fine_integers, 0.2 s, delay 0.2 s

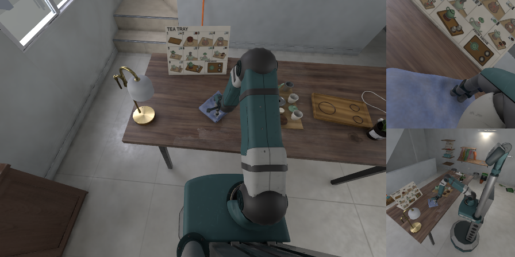R 633 29 27, 11 0 -99, 99 3 11, 95, tips 17 -5 124, 21 104 125, 4 106 125. Base. Head 0 60. Camera 6 173 848, 50 0 -87, 0 -100 0
63346,2874,2741,21394,21939,1154,9486,1670,-457,12370,2136,10443,12468,372,10615,12505,0,0,0,17,10466

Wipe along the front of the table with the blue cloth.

52517,4115,2460,21065,22257,1186,9600,1726,-750,12308,2138,10614,12440,364,10594,12508,-3,0,0,25,10464
